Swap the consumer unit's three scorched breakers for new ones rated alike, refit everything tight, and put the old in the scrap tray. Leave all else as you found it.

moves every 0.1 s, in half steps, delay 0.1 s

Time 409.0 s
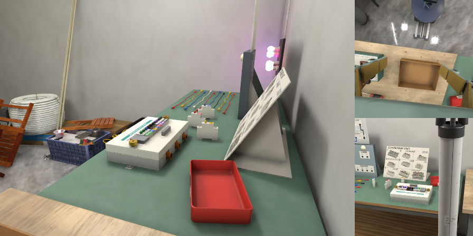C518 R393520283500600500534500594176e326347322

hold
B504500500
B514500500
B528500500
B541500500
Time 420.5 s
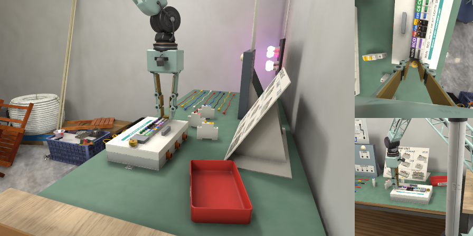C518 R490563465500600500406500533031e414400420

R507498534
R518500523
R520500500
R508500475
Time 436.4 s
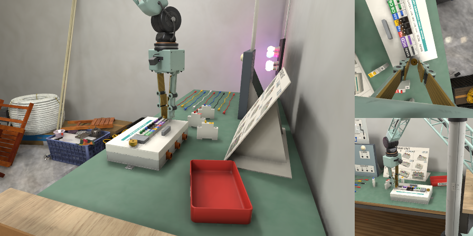C518 R491563467500600500428500570028e414401421

hold
hold
hold
R500500500500490500500
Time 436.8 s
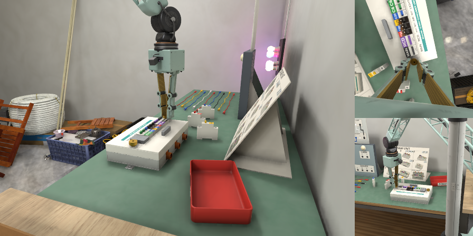C518 R491563467500600500428500570024e414401421

R498500499500478500500
R497500501500462500500
R497500501500448500500
R497500501500442500500
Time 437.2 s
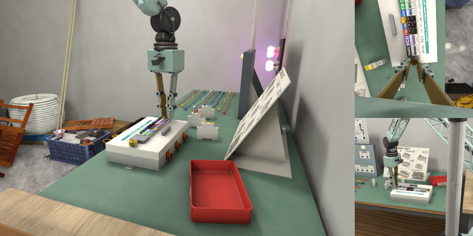C518 R490563467500600500414500552024e414401421

R496500500500442500500
R496500500500442500500
R497500501500444500500
R497500501500458500500
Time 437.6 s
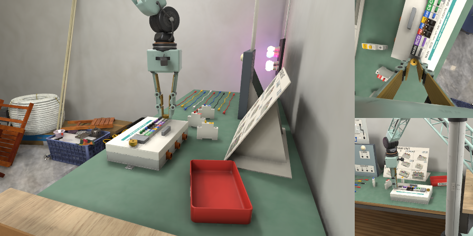C518 R490563467501600500400501509024e414400421

R497500501500472500500
R498498499500486500500
R500496500
R500496500
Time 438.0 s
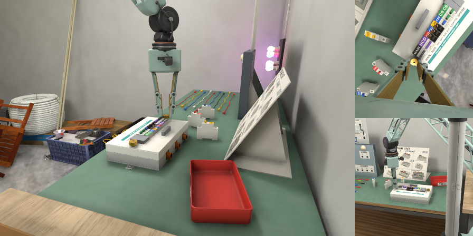C518 R489563467501600500400501490024e413400421

hold
hold
R500490500
R500478500
R501464503500506500500
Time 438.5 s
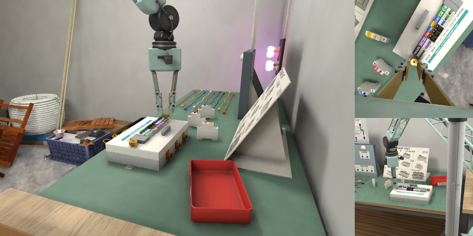C518 R489561467501600500400501491024e413399421

R503460508499516502500
R504472517499534502500
R506486527500550500500
R509498530500558500500
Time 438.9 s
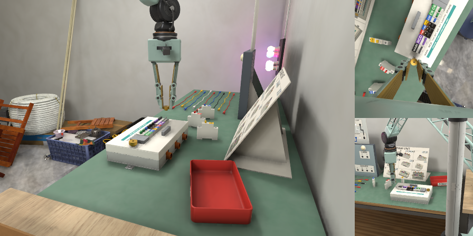C518 R490554470500600500401500510024e411396420

R509500530500560500500
R507502529500560500500
R507502529501560498500
R509502530501560498500
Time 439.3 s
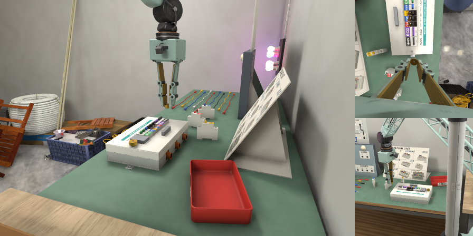C518 R492554477500600499416500554024e411400424

R509502530503558499500
R507506529503558499500
R507510529501558498500
R506524527500554500500
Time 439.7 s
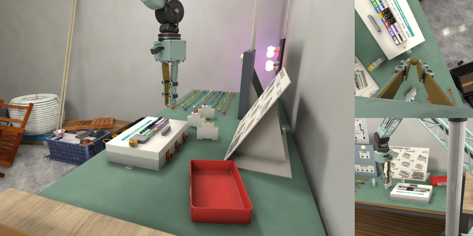C518 R493555483500600500448500586024e412404428

R506540522500544500500
R504566511503526499500
R503582503
R501580498
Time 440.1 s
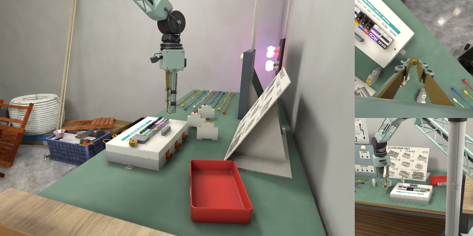C518 R494566487499600499474501597024e415413432

R498564499
R500540500
R500524500
hold
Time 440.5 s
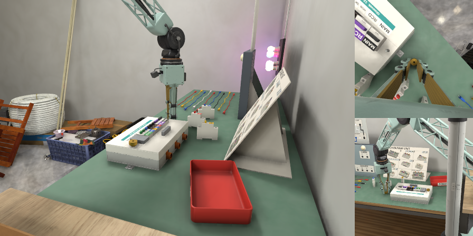C518 R495578487500600500473500596024e418421434

hold
hold
R502500501500500500513
hold
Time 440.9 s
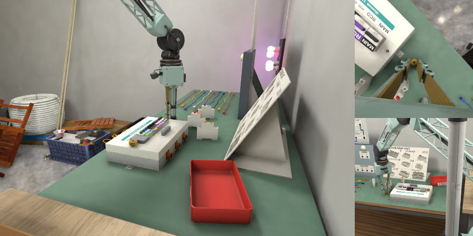C518 R494579487500600500473500596024e418421434

hold
hold
R500492500
R500480500
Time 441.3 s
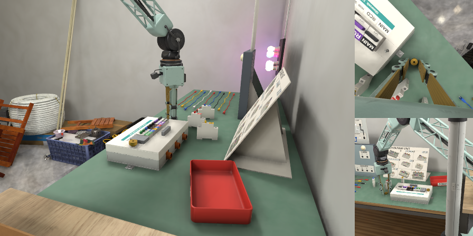C518 R495579487500600500473500596038e418421434

R498454499
R498428499
R498412495500506500493
R496418483499514502500
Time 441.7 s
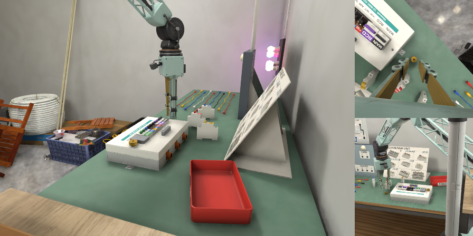C518 R494566487501600501474499597038e416415432

R488442467499528502500
R483468449499546502500
R479488438499556502500
R478498434499560502500
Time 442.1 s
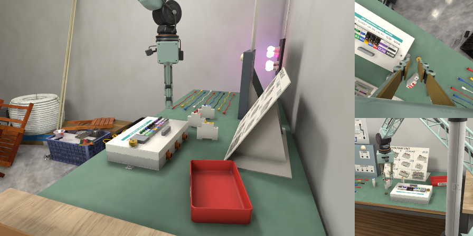C518 R492555478501600501501499600031e412402426

R477500433498560504500
R478500434498560504500
R480500435497558501500
R478500434497558501500
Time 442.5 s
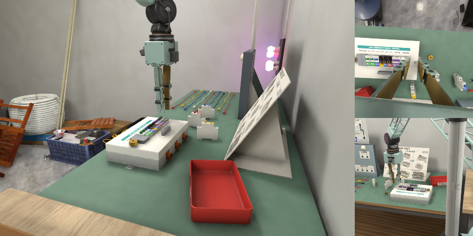C518 R487556464501600501546499589031e410394418

R478500434499560502500
R478500436498560504500
R477500433498558504500
R478498434497558501500
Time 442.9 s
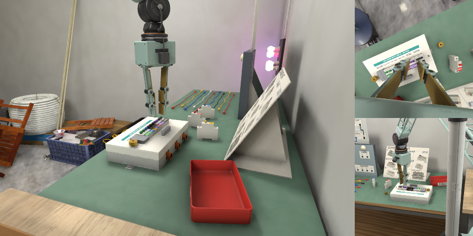C518 R482556449501600501581499559031e409387410

R478498434497560501500
R478500436498560504500
R478500436498558504500
R478500434497558501500
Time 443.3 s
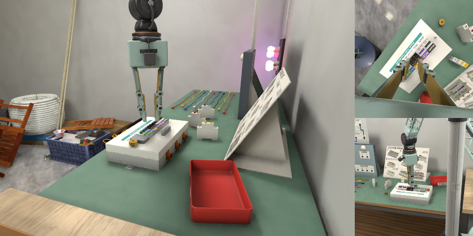C518 R477555434501600501599499516031e408381402

R478500434497558501500
R480500435499560502500
R478500434499560502500
R478500436497558501500
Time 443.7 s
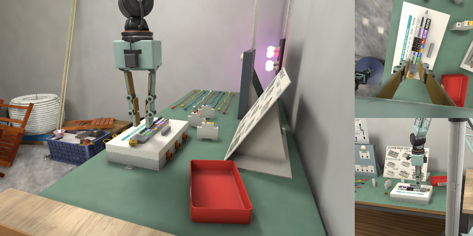C518 R473556420501600501595499470031e407376394

R479500438497556501500
R480500439499554502500
R484504452499544502500
R489508469497526503500
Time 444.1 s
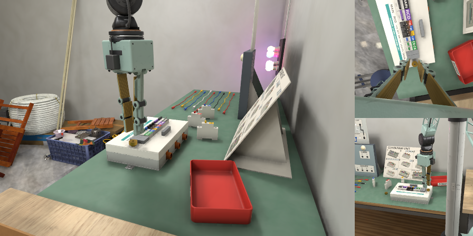C518 R468556406501600501575500433031e406372386

R497512488497510503500
R499508497497504501500
R498502499
hold
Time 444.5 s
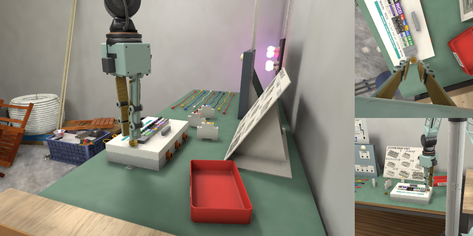C518 R467557403500600500568500427031e407373384

R500502500500500500500
hold
hold
hold
R500510500
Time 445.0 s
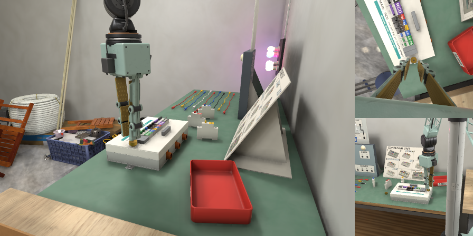C518 R467558403500600500568500427031e407373384

R498522499
R497528501
R497524501500500500484
R497512501
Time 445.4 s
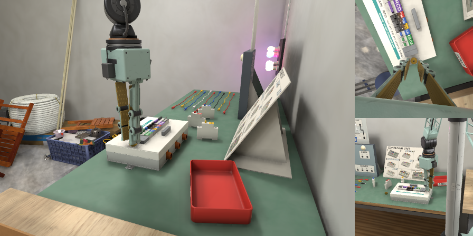C518 R467562403500600500568500427031e409375385

hold
hold
hold
hold
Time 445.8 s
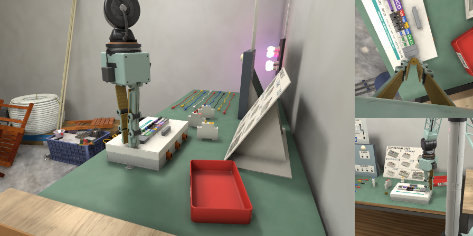C518 R466563403500600500568500427023e410376385

R500500500500500500500
R500500500500490500500
R501500498500478500500
R503500499500466500500
R503500499500452500500
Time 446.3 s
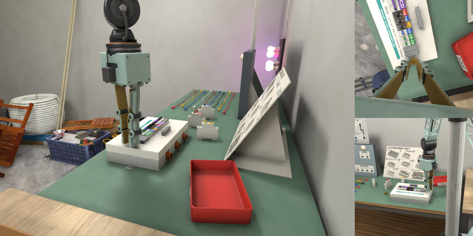C518 R467563403500600500574500433023e410376385

R504500500500446500500
R504500500500446500500
R504500500500448500500
R504500500500450500500
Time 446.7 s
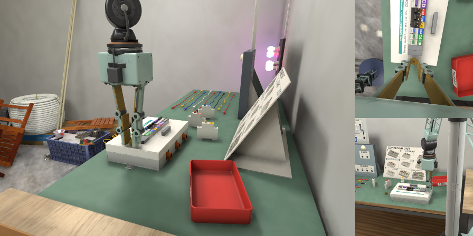C518 R467563403500600500594500466023e411377385

R502500501500460500500
R502500501500472500510
R502500501500486500508
hold
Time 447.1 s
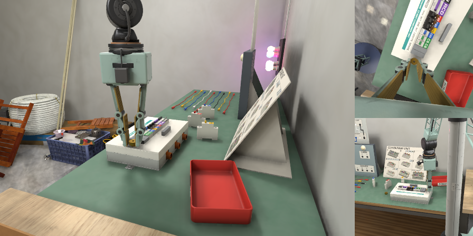C518 R468563403500600500600500497023e411377385

hold
hold
R500498500500508500500
R499498502500520500500
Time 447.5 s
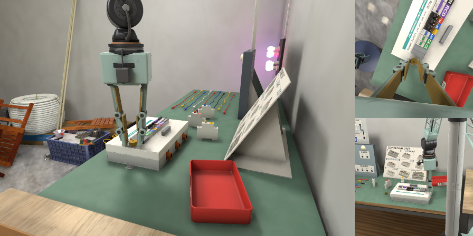C518 R468563403500600500600500498031e411377385

R497496503500534500500
R497494503500542500500
R495496496500532500500
R494498489500516500500
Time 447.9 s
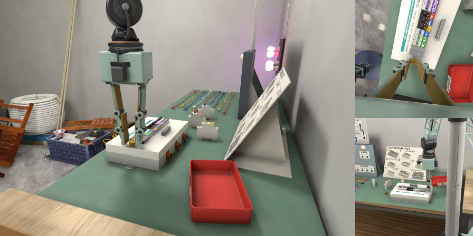C518 R467562403500600500597500475031e410376385

R492500492500506500500
R489498504
R500500526
R510500542
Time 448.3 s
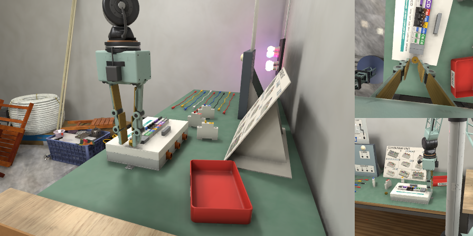C518 R466562402500600500594500467032e409375384

R519500532
R520500504
R507500473
R490502457
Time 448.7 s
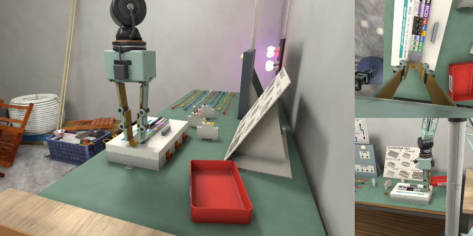C518 R470562407500600499595500468031e410377388

R482500471
R479500498
R493500527
R510500542
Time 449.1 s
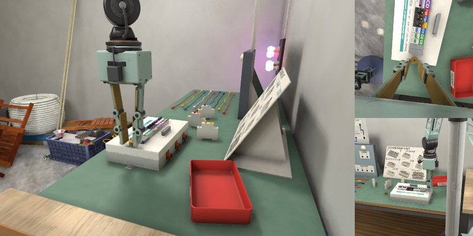C518 R466562402500600501595500468032e410375384

R520500530
R520500504
R506500472
R488502458
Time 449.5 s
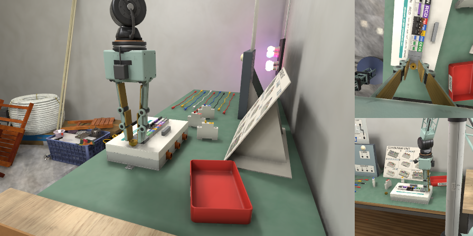C518 R470562407500600499595500468031e410377388

R482502471
R480500496
R492498529498500499500
R510498543
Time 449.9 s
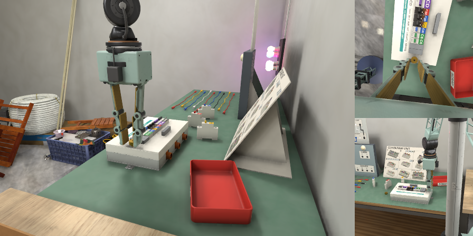C518 R466562402500600501595500468031e410375384

R519500532
R521500502
R508500471
R490502458
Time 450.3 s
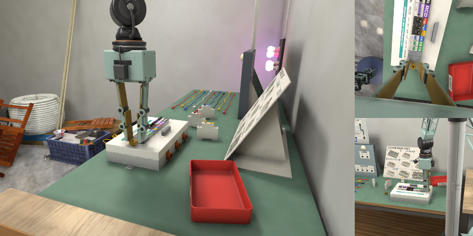C518 R470562407500600499595500468032e410377388

R482500471
R479500498
R493500527
R510500542
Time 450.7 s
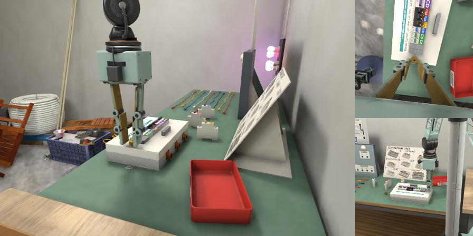C518 R466562402500600501595500468032e410375384

R520500530
R520500504
R507500473
R488502458
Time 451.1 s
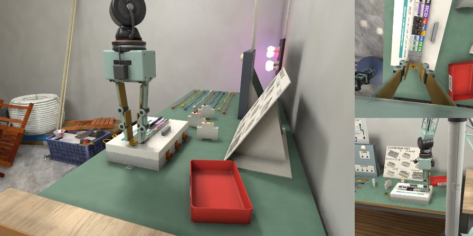C518 R470562407500600499595500468031e410377388

R480500470
R482500497
R494500530
R510500543
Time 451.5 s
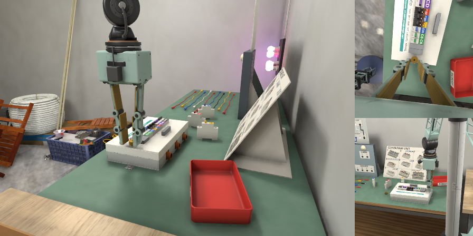C518 R466562402500600501595500468031e410375384

R517500531
R521500502
R508500471
R490502457
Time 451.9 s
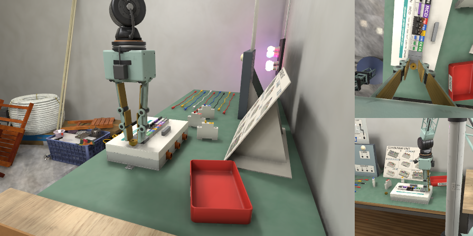C518 R470562407500600499595500468031e410377388

R487500468
R489500491
hold
hold
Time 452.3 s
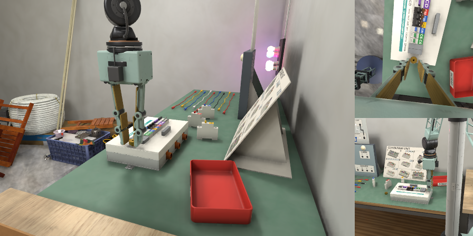C518 R467562402500600500595500468031e410376384

R500500500
hold
hold
R495500502
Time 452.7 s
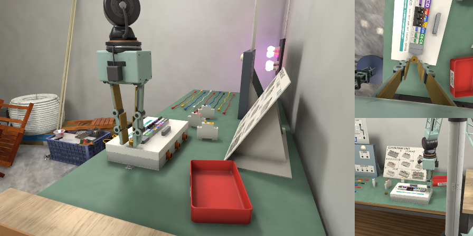C518 R467562401500600500595500468031e410376384

R491500507
R500500526
R511500544
R519500532
